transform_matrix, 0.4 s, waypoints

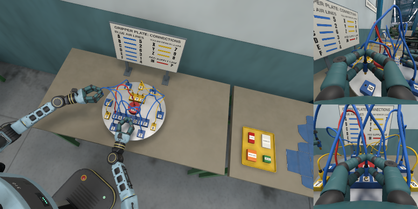R 615 -32 971, 91 42 3, 42 -91 2, 0, tips 18 -4 130, 19 7 131, -19 13 131, -19 -10 130. L 627 187 1024, 81 -58 2, -58 -82 -2, 0, tips 18 7 132, 19 -10 131, -19 -12 131, -19 10 131. Base. Camera 410 -319 1939, 36 21 -91, 62 -78 7
right matrix: -0.033 0.421 0.907 0.615 0.006 -0.907 0.421 -0.032 0.999 0.019 0.028 0.971; gripper: 0.000; thumb: 0.018 -0.004 0.130; index: 0.019 0.007 0.131; middle: -0.019 0.013 0.131; ring: -0.019 -0.010 0.130
left matrix: -0.030 -0.579 0.815 0.627 0.000 -0.815 -0.579 0.187 1.000 -0.017 0.024 1.024; gripper: 0.000; thumb: 0.018 0.007 0.132; index: 0.019 -0.010 0.131; middle: -0.019 -0.012 0.131; ring: -0.019 0.010 0.131
base: 0.000 0.000 0.000

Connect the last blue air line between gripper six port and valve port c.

right matrix: -0.030 0.420 0.907 0.642 0.007 -0.907 0.420 -0.019 1.000 0.019 0.024 0.966; thumb: 0.018 0.017 0.117; index: 0.019 -0.025 0.108; middle: -0.019 -0.021 0.110; ring: -0.019 0.022 0.110
left matrix: -0.028 -0.576 0.817 0.640 0.000 -0.817 -0.576 0.178 1.000 -0.016 0.023 0.969; thumb: 0.018 -0.018 0.117; index: 0.019 0.025 0.109; middle: -0.019 0.021 0.110; ring: -0.019 -0.023 0.109
